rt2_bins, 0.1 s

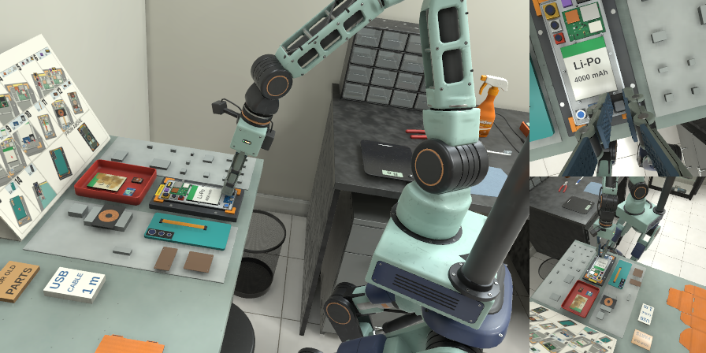R 453 108 864, 23 4 -97, 35 -94 5, 17. Base. Camera 52 847 1444, 33 -77 -55, -88 -46 11

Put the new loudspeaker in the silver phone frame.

0 129 129 128 128 128 128 234 128 128 128
